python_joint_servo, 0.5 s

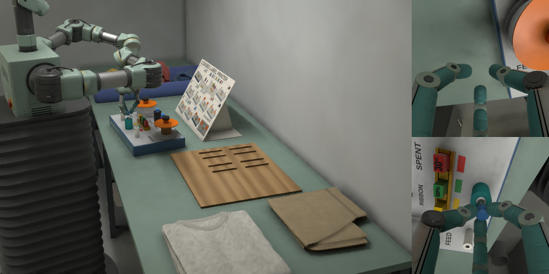R joints 88 2 -89 97 -128 111 81, 417 82 133, 0 0 -100, -93 37 0, 13, tips 0 -13 146, 15 9 146, -12 7 146. L joints 103 47 -113 90 -108 92 -67, 537 311 134, -1 0 -100, 17 -99 0, 26, tips 0 21 147, 18 -11 147, -18 -11 147. Torso joints 378. Base. Camera -260 -1824 866, 45 80 -40, 87 -49 0
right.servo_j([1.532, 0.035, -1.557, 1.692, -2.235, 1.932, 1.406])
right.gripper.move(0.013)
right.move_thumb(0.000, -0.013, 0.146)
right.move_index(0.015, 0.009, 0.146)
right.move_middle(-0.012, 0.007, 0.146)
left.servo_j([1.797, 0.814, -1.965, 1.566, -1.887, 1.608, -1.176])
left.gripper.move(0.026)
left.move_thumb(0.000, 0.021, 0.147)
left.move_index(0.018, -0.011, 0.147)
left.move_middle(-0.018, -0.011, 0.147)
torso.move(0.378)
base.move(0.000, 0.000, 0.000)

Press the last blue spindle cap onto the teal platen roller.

right.servo_j([1.531, 0.042, -1.557, 1.700, -2.235, 1.931, 1.407])
right.gripper.move(0.000)
right.move_thumb(0.000, -0.007, 0.144)
right.move_index(0.006, 0.004, 0.141)
right.move_middle(-0.003, 0.003, 0.142)
left.move_middle(-0.018, -0.010, 0.147)
